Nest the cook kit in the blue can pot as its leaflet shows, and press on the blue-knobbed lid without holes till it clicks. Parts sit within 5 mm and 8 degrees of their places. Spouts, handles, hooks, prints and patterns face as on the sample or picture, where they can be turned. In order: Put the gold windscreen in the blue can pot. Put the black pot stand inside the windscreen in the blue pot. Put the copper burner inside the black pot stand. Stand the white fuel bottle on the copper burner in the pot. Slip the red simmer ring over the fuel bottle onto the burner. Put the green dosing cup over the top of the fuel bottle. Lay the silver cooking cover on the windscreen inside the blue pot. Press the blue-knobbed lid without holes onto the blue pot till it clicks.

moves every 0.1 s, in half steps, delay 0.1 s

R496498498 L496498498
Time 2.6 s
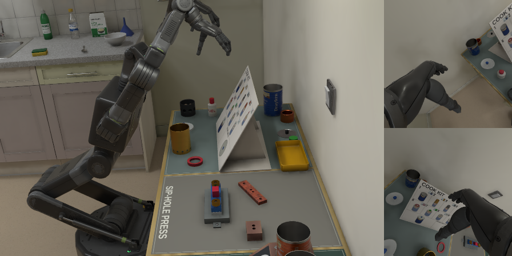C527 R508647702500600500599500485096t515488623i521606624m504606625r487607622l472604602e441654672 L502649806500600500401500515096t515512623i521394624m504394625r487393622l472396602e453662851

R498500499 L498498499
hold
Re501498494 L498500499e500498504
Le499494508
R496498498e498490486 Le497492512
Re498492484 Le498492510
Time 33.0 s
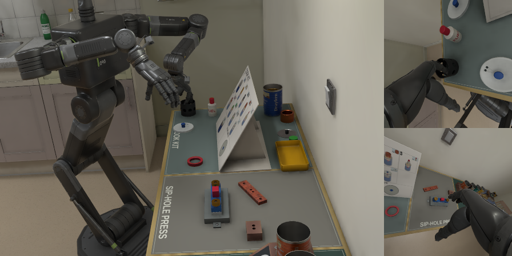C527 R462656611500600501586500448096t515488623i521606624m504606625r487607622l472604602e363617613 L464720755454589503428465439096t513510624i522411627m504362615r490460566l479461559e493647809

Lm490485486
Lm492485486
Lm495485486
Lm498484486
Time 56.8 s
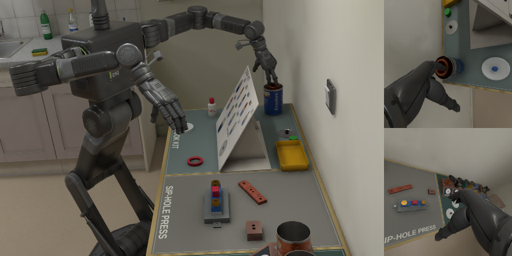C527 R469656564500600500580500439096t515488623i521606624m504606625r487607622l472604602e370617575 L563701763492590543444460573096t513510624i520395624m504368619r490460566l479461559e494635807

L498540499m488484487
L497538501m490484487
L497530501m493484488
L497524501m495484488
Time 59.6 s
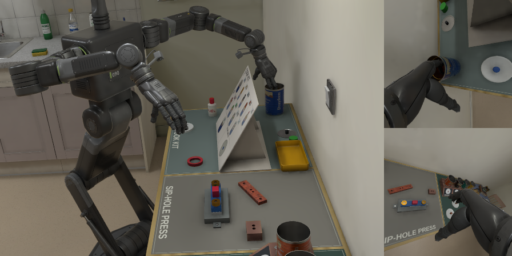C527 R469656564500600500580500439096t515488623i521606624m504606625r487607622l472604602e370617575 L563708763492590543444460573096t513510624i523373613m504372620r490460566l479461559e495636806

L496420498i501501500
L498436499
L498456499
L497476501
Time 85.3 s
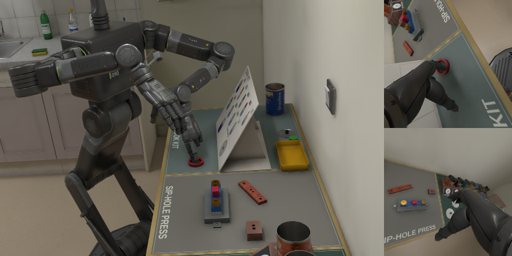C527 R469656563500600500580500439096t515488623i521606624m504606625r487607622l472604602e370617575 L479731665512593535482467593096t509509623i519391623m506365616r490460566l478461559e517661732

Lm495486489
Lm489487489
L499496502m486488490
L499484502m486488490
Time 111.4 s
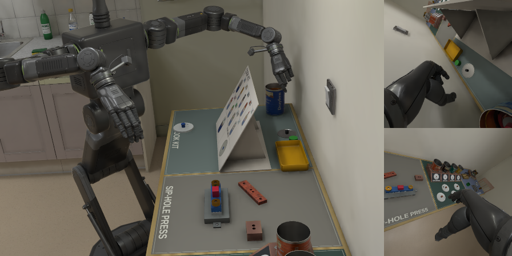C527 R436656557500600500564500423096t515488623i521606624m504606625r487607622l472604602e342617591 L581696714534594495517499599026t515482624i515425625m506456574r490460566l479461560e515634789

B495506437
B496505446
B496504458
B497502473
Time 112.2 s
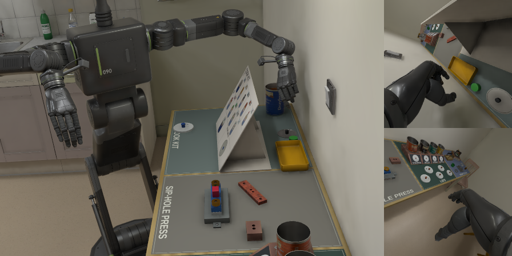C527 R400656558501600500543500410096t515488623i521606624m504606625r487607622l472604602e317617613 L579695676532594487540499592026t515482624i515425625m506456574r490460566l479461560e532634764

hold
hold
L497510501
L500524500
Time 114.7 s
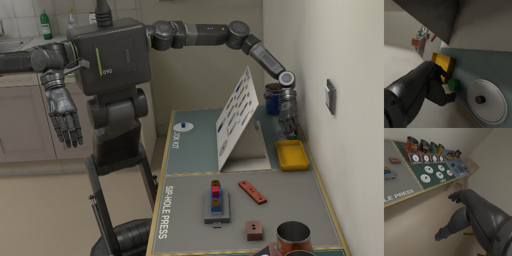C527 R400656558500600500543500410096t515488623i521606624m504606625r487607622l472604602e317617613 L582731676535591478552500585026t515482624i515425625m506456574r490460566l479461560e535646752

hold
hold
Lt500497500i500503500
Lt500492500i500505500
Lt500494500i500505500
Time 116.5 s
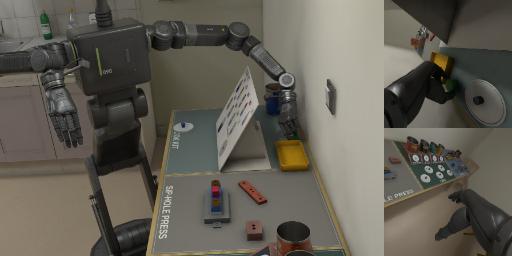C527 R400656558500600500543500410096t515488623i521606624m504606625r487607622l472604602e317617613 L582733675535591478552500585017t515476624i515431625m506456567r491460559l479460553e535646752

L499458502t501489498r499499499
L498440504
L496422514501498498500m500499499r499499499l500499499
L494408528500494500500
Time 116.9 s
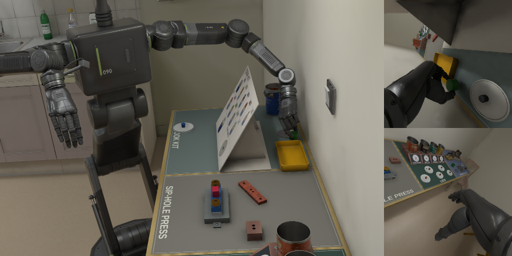C527 R400656558500600500543500410096t515488623i521606624m504606625r487607622l472604602e317617613 L582726676536591478552500585017t515476624i516431625m506456564r490459557l479459552e535643755

L493398545500492500500
L492398556500490500500m500499499r500498499
L489408568500488500500e464454576
L487420578500488500500
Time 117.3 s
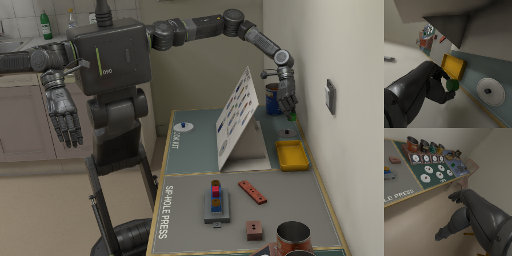C527 R400656558500600500543500410096t515488623i521606624m504606625r487607622l472604602e317617613 L581708683537591480548500588017t515476624i516431625m506455563r490458556l478458551e531633767

L484434589500488500500
L480446598500488500500
L480460603500488500500
L482474608500486500500
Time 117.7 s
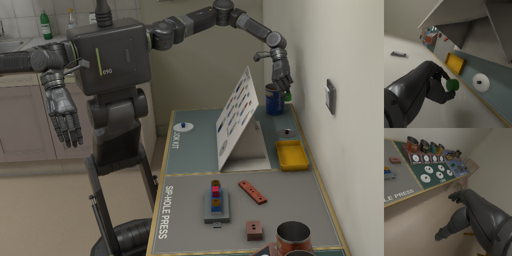C527 R400656558500600500543500410096t515488623i521606624m504606625r487607622l472604602e317617613 L579694701539590483540500592018t515476624i516431625m506455562r490457556l478458551e521625782

L486486610500486500500
L488494611500488500500
L492504610500490500500
L495510609500490500500
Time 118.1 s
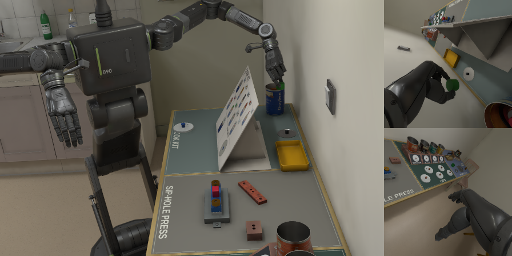C527 R400656558500600500543500410096t515488623i521606624m504606625r487607622l472604602e317617613 L576691723541590486532500595018t515476624i516431625m506455562r490457556l478458551e509620794

L497516604502490501500e453520536
L497518595502492501500e460526530
L498522574502494501500
L499522550
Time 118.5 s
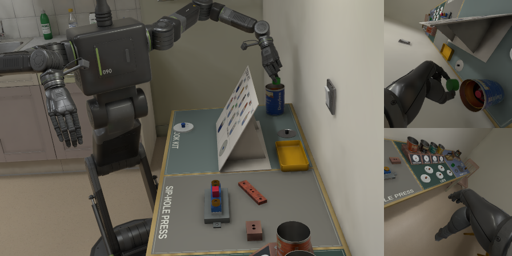C527 R400656558501600500543500410096t515488623i521606624m504606625r487607622l472604602e317617613 L575693741541590489526500597018t515476624i516431625m506455562r490457556l478458551e499624801

L500516524
L499506508
L498500499
hold
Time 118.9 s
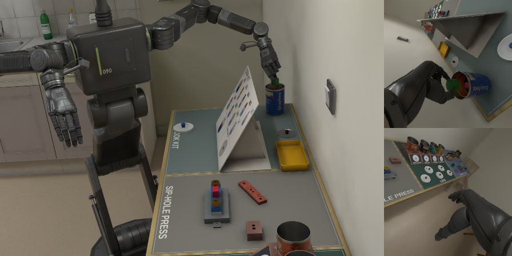C527 R400656558500600500543500410096t515488623i521606624m504606625r487607622l472604602e317617613 L575697751541590490524500597018t515476624i516431625m506455562r490457556l478458551e497626803

hold
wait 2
L502498496
hold
L500498496
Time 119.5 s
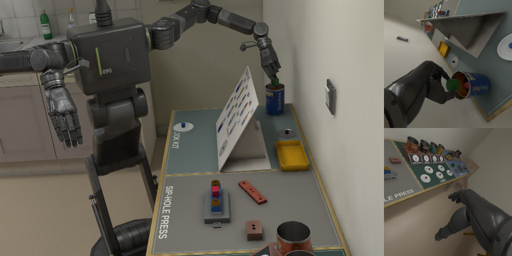C527 R400656558500600500543500410096t515488623i521606624m504606625r487607622l472604602e317617613 L575698751541590490524500597018t515476624i516431625m506455562r490457556l478458551e497626803

hold
hold
hold
L499506502
L498514504
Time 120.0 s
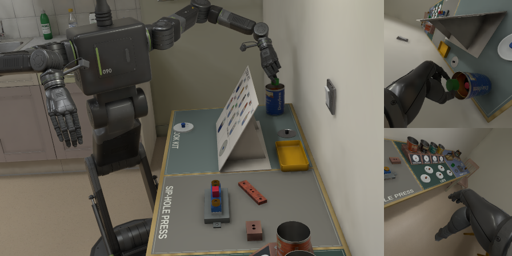C527 R400656558500600500543500410096t515488623i521606624m504606625r487607622l472604602e317617613 L575698751541590490524500597018t515476624i516431625m506455562r490457556l478458551e497626803

L498522504
L500526500499500497500
L501528498
L499526497t501488497
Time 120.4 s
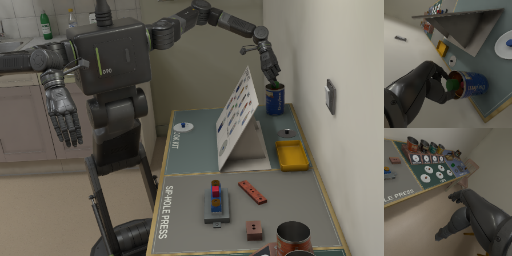C527 R400656558500600500543500410096t515488623i521606624m504606625r487607622l472604602e317617613 L575703752542590490524500597018t515476624i516431625m506455562r490457556l478458551e497629803

L498522499
L499516497
L499508497
hold
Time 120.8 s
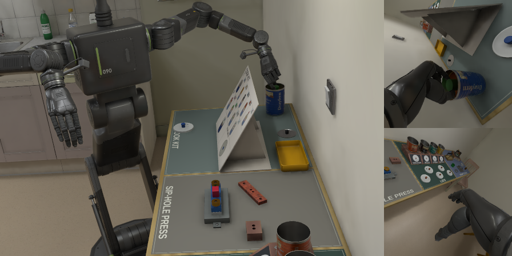C527 R400656558500600500543500410096t515488623i521606624m504606625r487607622l472604602e317617613 L575707752542590490524500597017t515475624i516431625m506455562r490457556l478458551e498632803

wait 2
Lt500494499i500506499
Lt500500501i500501500
Lt500501500i500499500
Lt500501500i500498500
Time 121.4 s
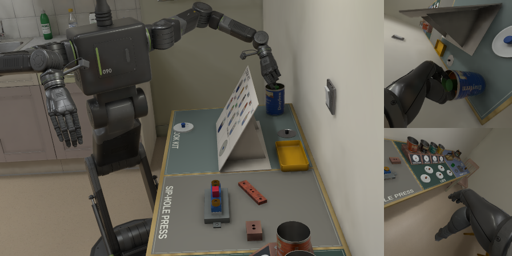C527 R400656558500600500543500410096t515488623i521606624m504606625r487607622l472604602e317617613 L575707751542590490524500597019t515476625i515430626m506455562r490457556l478458551e498632803

Lt500501499i500498500
Lt500502500i500498500
Lt500501500
Lt500501500m500501504r500502504l500501503
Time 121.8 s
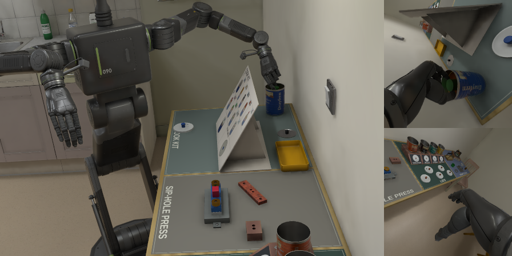C527 R400656558500600500543500410096t515488623i521606624m504606625r487607622l472604602e317617613 L575707752542590490524500597022t515478624i515428626m506455562r490457556l478458551e498632803

Lm500502507r500501503
Lm500502507r500502507l501502506
Lm500501507r500500504
Lm500500504r500500503l501501504
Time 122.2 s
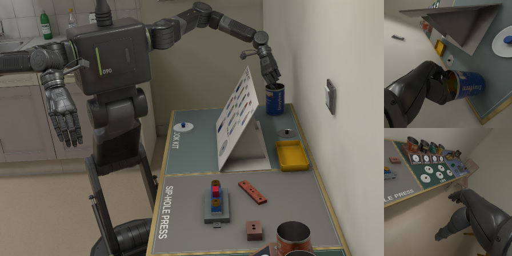C527 R400656558500600500543500410096t515488623i521606624m504606625r487607622l472604602e317617613 L575707752542590490524500597022t515479624i515427626m506456568r490458559l478460553e498632803

Lr500500502
L499496497
L499486497
L499474497m500500501r500501501
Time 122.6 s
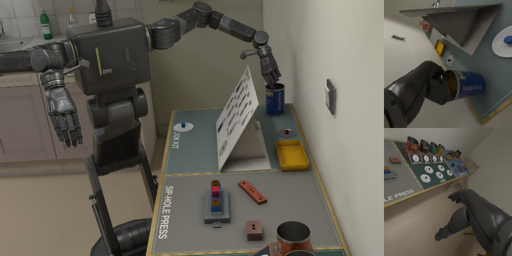C527 R400656558500600500543500410096t515488623i521606624m504606625r487607622l472604602e317617613 L575707751542590490524500597022t515479624i515427626m506457573r490459564l479461558e498632803

L499464497500498504500l500500501
L499458497500496509500r500501501
L502462495502492516500m500500501r500500501
L507468490503486523500
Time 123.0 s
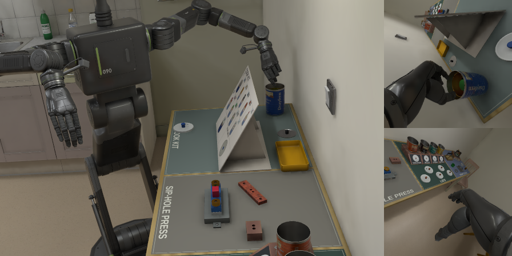C527 R400656558500600500543500410096t515488623i521606624m504606625r487607622l472604602e317617613 L575701752540591490523500597022t515479624i515427626m506457573r490460565l479461559e498629803

L509474484505484528500
L509480480504484530500
L511484476504484530500
L512486477504484530500
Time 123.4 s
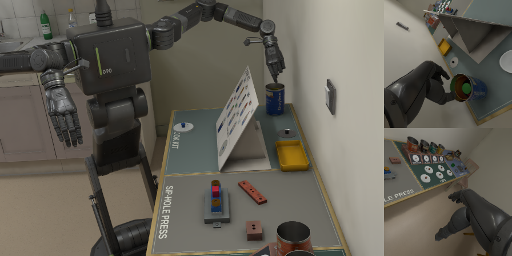C527 R400656558500600500543500410096t515488623i521606624m504606625r487607622l472604602e317616613 L576696749521598496512502599022t515479624i515427626m506457574r490460566l479461559e503624798

L512488477503484528500
L510490478503486523500
L506494483502490516500
L504494486502494510500
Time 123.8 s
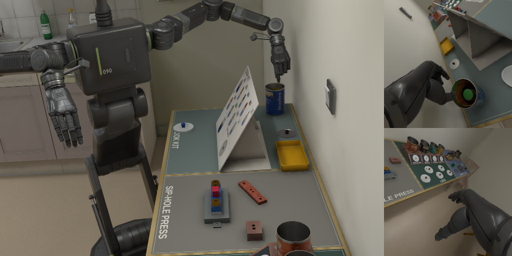C527 R400656558500600500543500410096t515488623i521606624m504606625r487607622l472604602e317617613 L578695745505600499502501600022t515479624i515427626m506457574r490460566l479461559e511622792

L501496492502496505500
hold
L498498499500500500500
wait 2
Lt498517500i506485500m499502491
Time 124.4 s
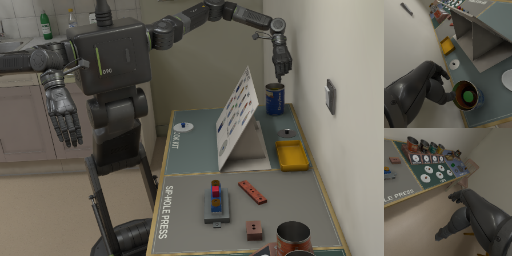C527 R400656558500600500543500410096t515488623i521606624m504606625r487607622l472604602e317617613 L579694744500600500499500600022t515479624i515427626m506457574r490460566l479461559e513622791

Lt496522501i505483501
Lt497520501i505481500m499502492
Lt497515499i502481497
Lt498510498i501482496
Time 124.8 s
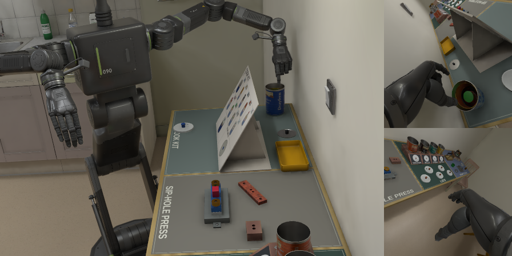C527 R400656558500600500543500410096t515488623i521606624m504606625r487607622l472604602e317617613 L579694744500600500499500600050t511499626i520409627m505459565r490460566l479461559e513622791

Li501485496
Li501490497
Li501492497
Li500494497
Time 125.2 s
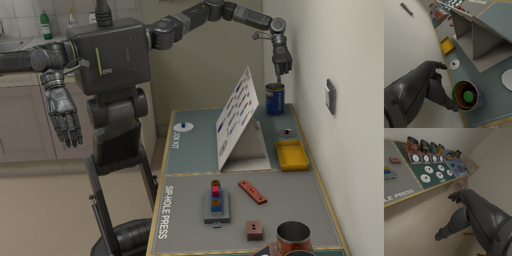C527 R400656558500600500543500410096t515488623i521606624m504606625r487607622l472604602e317617613 L579694744500600500499500600068t510509624i522390622m505459564r490460566l479461559e513622791

Li500496498
hold
hold
L497496512503498499500
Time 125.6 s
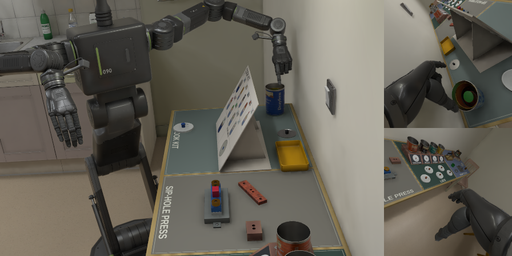C527 R400656558500600500543500410096t515488623i521606624m504606625r487607622l472604602e317617613 L579694744500600500499500600073t509509623i522383619m505459564r490460566l479461559e513622791

L492496527504498500500
L488498545510496498500
L485498557514494498500
L483498562519492497500
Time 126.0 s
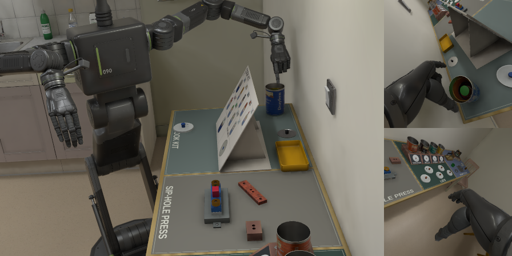C527 R400656558500600500543500410096t515488623i521606624m504606625r487607622l472604602e317617613 L578694749501600503498497600073t509509623i522383619m505459564r490460566l479461559e511621792

L483498562521492498500
L485498563521492498500
L486502561521492498500
L484512559519494497500e485476504
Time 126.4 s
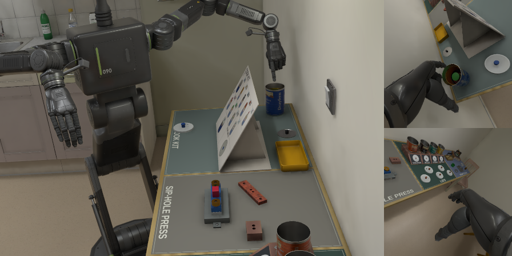C527 R400656558500600500543500410096t515488623i521606624m504606625r487607622l472604602e317617613 L574694764502598518492482598073t509509623i522383619m505459564r490460566l479461559e506616795

L485524553516494498500
L492540533512496499500
L496550514
L497546501
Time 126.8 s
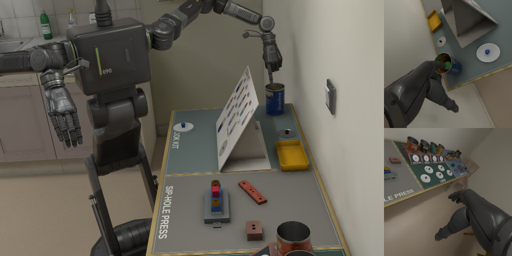C527 R400656558500600500543500410096t515488623i521606624m504606625r487607622l472604602e317617613 L572701774502596527488473596073t509509623i522383619m505459564r490460566l479461559e504614796

L499534497
L499522497
L498516499
L498514499
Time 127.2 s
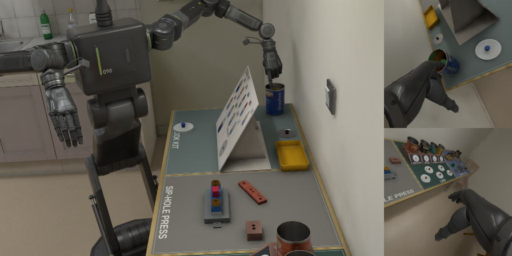C527 R400656558500600500543500410096t515488623i521606624m504606625r487607622l472604602e317617613 L572708774502596527488473596073t509509623i522383619m505459564r490460566l479461559e506617795

L499512497
L501510494
L501506492
hold
